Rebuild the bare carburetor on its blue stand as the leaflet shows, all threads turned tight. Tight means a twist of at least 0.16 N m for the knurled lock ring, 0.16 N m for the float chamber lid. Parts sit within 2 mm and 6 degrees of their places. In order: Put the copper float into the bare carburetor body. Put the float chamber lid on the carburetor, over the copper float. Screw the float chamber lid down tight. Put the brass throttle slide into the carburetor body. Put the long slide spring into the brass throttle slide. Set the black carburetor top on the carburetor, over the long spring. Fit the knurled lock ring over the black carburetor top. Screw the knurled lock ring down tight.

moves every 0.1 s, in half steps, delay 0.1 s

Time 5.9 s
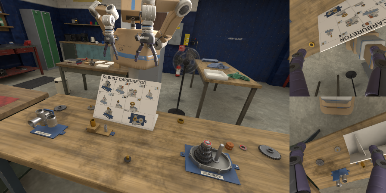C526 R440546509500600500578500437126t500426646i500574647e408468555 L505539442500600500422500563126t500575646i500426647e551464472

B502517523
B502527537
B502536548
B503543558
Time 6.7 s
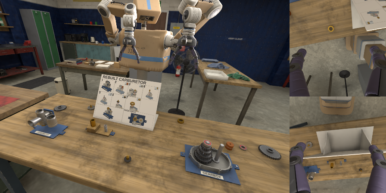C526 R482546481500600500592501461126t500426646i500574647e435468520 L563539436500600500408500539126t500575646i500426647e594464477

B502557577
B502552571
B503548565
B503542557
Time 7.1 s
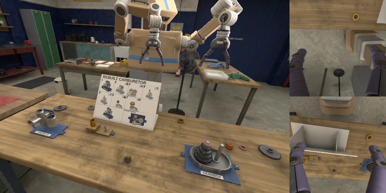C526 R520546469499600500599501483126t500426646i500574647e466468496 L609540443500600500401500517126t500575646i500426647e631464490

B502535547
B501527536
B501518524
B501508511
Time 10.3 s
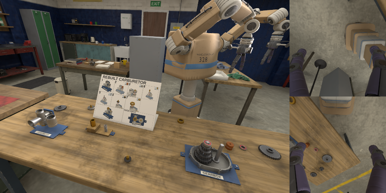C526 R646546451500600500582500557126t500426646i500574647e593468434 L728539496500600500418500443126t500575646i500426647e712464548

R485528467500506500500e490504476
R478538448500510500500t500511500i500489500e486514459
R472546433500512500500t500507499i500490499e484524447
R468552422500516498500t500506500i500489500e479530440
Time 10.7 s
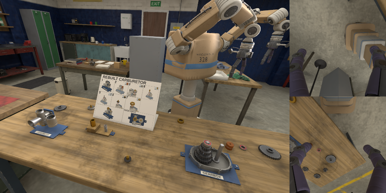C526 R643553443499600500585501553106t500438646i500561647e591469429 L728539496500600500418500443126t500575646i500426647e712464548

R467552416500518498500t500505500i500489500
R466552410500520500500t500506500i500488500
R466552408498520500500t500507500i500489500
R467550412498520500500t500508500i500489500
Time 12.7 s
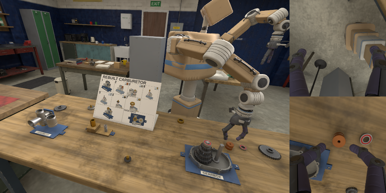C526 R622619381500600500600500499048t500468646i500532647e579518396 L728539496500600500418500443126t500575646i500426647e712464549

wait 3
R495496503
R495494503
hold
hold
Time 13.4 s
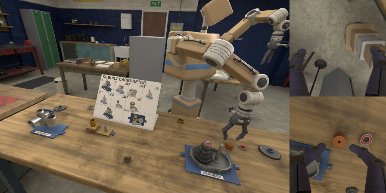C526 R622619381500600500600500499048t500468646i500532647e578518396 L728539496500600500418500443126t500575646i500426647e712464549

hold
R500512498
R503528494
R501538496e512542512
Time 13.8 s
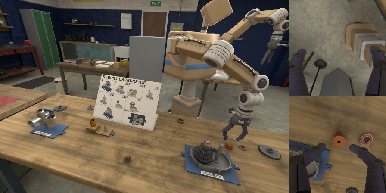C526 R622621380500600500600500499048t500468646i500532647e579519396 L728539496500600500418500443126t500575646i500426647e712464549

R500538500498500498500
R498532502
R496524501
hold
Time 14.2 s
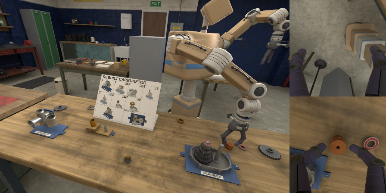C526 R623629380500600500600500499048t500468646i500532647e581526398 L728539496500600500418500443126t500575646i500426647e712464549

hold
R498498502
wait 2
Rt500505500i500495500
hold
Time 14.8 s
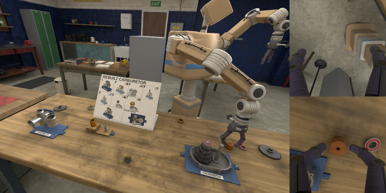C526 R623630380501600500600499499048t500468646i500532647e581528398 L728539496500600500418500443126t500575646i500426647e712464549

Rt500505500i500495500
Rt500505500i500495500
Rt500505500i500495500
Rt500505500i500495500
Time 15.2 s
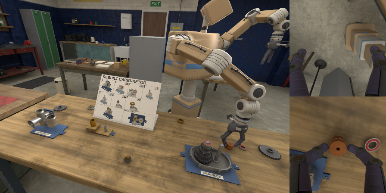C526 R623630380501600500600499499037t500473646i500527647e581528398 L728539496500600500418500443126t500575646i500426647e712464549

Rt500505500i500495500
Rt500504499i500493498
Rt500509497i500486495
Rt500513495i500479492
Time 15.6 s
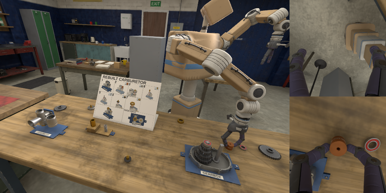C526 R623630380501600500600499499031t500477647i500525647e581528398 L728539496500600500418500443126t500575646i500426647e712464549

R496494501i500481493
R496476501500496500500t500514495i500480493
R494452501500492500500
R483432503500480500500
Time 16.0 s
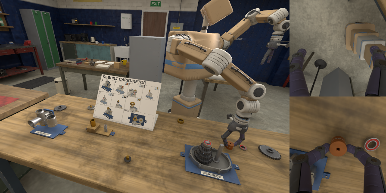C526 R623628380500600500600500500029t500478646i500523646e580526398 L728539496500600500418500443126t500575646i500426647e712464549

R468422509500468500500
R447418514500456500500
R430422519502450500500
R426432521502452500500e431436487
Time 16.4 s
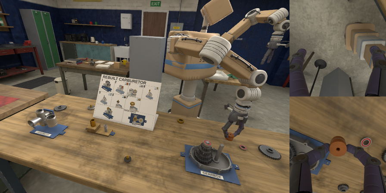C526 R616613382501600499598499522029t500478646i500523646e571513393 L728539496500600500418500443126t500575646i500426647e712464549

R432442520502458502500
R445452516502468502500
R460462512502478502500
R477478506
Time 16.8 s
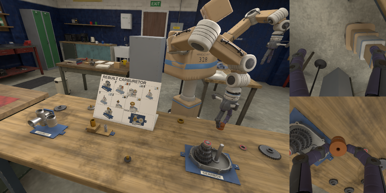C526 R603600385501600500586499551029t500478646i500523646e556501391 L728539496500600500418500443126t500575646i500426647e712464549

R491492503500496500500
hold
hold
hold
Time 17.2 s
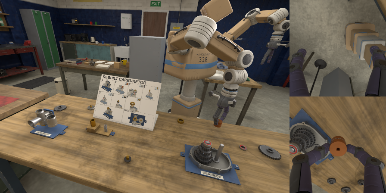C526 R600598386501600500583500555029t500478646i500523646e553499391 L728539495500600500418500443126t500575646i500426647e712464549

B496497499
B490491498
B482485496
B475480494
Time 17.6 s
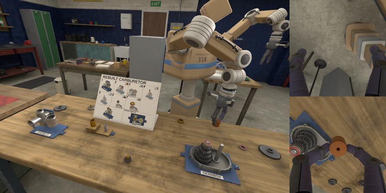C526 R597598387500600500584500555029t500478646i500523646e550499392 L725540496500600500418500443126t500575646i500426647e710464549

B469474492
B463469491
B458466490
B454463489
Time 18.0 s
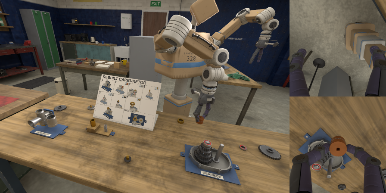C526 R575598392500600500585500553029t500478646i500523646e531499397 L706539498500600500416500445126t500575646i500426647e695464552

B453461488
B450458487
B450459487
B450459488
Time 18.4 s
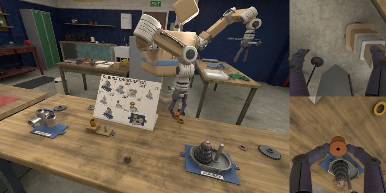C526 R545598401500600500587500549029t500478646i500523646e503499407 L680539502500600500414500448126t500575646i500426647e671464555

B453461489
B456464489
B459467490
B465471491
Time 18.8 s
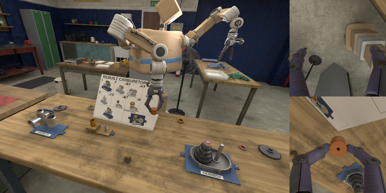C526 R516598410501600500589500546029t500478646i500523646e474500418 L654539506500600500413500451126t500575646i500426647e647464560

B470475493
B477481494
B484487496
B491492498
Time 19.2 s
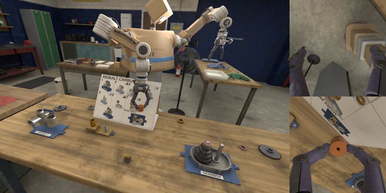C526 R499598416501600500590499545029t500478646i500523646e456500426 L639539509500600500412500453126t500575646i500426647e632464563

B497496499
B497494498
B493487497
B488479496
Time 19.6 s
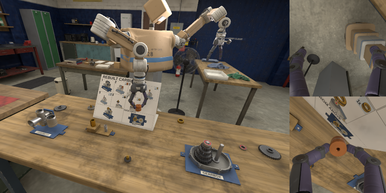C526 R497598416500600500590500544029t500478646i500523646e451500427 L637540509500600500412500453126t500575646i500426647e628464563

B484472494
B480465492
B478460491
B475456491
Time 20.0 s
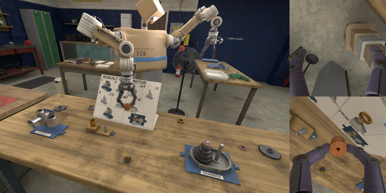C526 R478598417501600500591500542029t500478646i500523646e435499429 L620539507500600500411500455126t500575646i500426647e615464563

B472452490
B472450489
B470447488
B469447488
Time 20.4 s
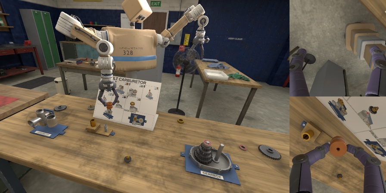C526 R451598419500600500592500540029t500478646i500523646e409499432 L596539505500600500409500458126t500575646i500426647e593464560

B469447488
B471450489
B472450489
B474454490
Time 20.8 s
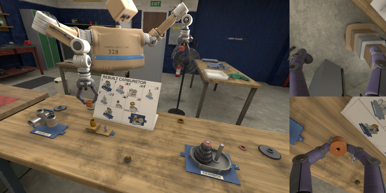C526 R420598423500600500593500536029t500478646i500523646e379499437 L568539503500600500408500461126t500575646i500426647e567464558

B477459491
B479464492
B483470493
B487477495
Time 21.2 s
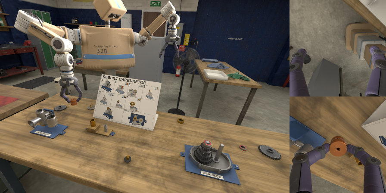C526 R397598426501600500594499534029t500478646i500523646e356500442 L547539502500600500407500464126t500575646i500426647e547464557

B490483496
B495491498
hold
hold
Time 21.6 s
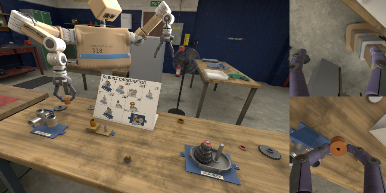C526 R389598427501600500594499533029t500478646i500523646e346500444 L540539502500600500406500465126t500575646i500426647e539464557

hold
hold
hold
hold
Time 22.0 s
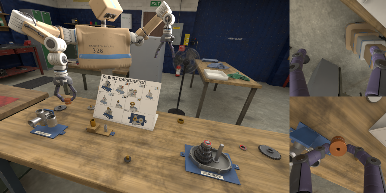C526 R390598427500600500594500533029t500478646i500523646e346500444 L541539502500600500407500465126t500575646i500426647e539464557

hold
hold
R491492482500492500500
R482484463500480500500e498504500
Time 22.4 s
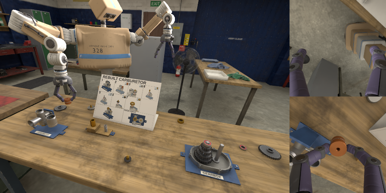C526 R390598427500600500594500534029t500478646i500523646e346500444 L541539502500600500407500465126t500575646i500426647e539464557

R474478445500468500500e496504499
R471476431500458500500e504504499
R466474420500452500500e517504497
R464482417498450502500
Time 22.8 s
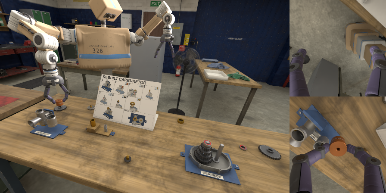C526 R384593413501600501582499557029t500478646i500523646e345500444 L541539502500600500407500465126t500575646i500426647e539464558

R472502435498458502500
R481524456498470502500e528532490
R489532480498484500500e518542491
R495530495e509540493
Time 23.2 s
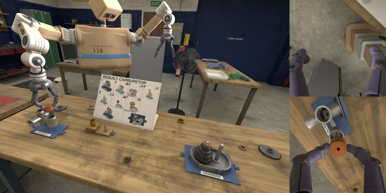C526 R379596400500600501564500577029t500478646i500523646e350503442 L541539502500600500407500464126t500575646i500426647e539464558

R497516504
hold
hold
R500498502
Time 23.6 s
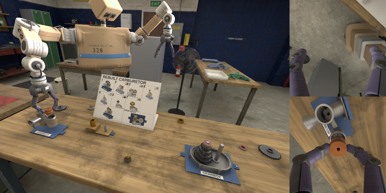C526 R379599400500600500564500577029t500478646i500523646e350508442 L541539502500600500407500464126t500575646i500426647e539464558

hold
hold
R497510504
R497522504
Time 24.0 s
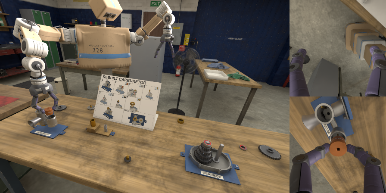C526 R379599400500600500564500577029t500478646i500523646e350508442 L541539502500600500407500465126t500575646i500426647e539464558

R498528502
R500528502
R499522504
R497518504
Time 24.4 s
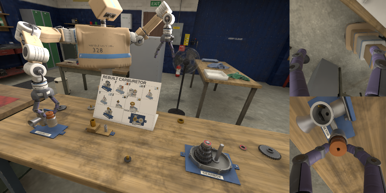C526 R379606400500600500564500577029t500478646i500523646e351511441 L541539502500600500407500465126t500575646i500426647e539464558

R498508502
hold
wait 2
Rt500507498i500490498
Rt500501500i500499500
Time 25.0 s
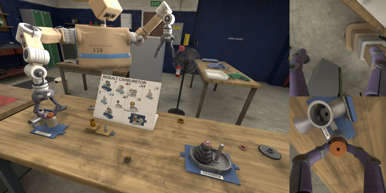C526 R379607400500600500564500577028t500478646i500523646e351513441 L541539502500600500407500465126t500575646i500426647e539464557

Rt500498500i500502500
Rt500496500i500504500
Rt500489499i500511500
Rt500482499i500521501
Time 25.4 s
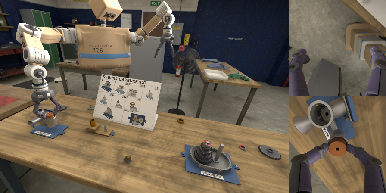C526 R379608400500600500564500577033t500475646i500524646e351513441 L541539502500600500407500465126t500575646i500426647e539464557

Rt500486500i500521501
Rt500493500i500509500
Rt500499500i500501500
Rt500501500i500497500
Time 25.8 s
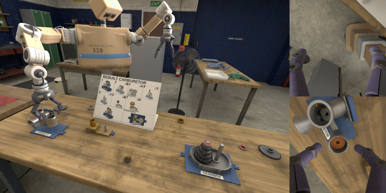C526 R379608400500600500564500577068t500459646i500543647e351513441 L541539502500600500407500465126t500575646i500426647e539464558

R499486506
R501468508500498500500
R507456521500496500500
R517454543500494500500
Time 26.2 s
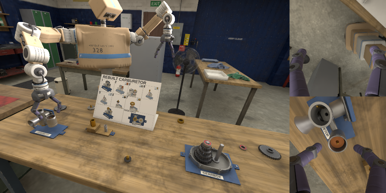C526 R379605400500600500563500578064t500459646i500541647e350511441 L541539502500600500407500464126t500575646i500426647e539464558

R526462567500492500500
R533474586502490500500
R538488595502490500500e495488503
R539496597502488500500e506492501
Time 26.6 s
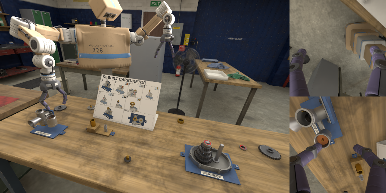C526 R385598413500600500559500581064t500459646i500540647e344506443 L541539502500600500407500464126t500575646i500426647e539464558

R539504599502488500500e514500498
R541510600502486500500
R541516598502486500500
R539522597502488498500
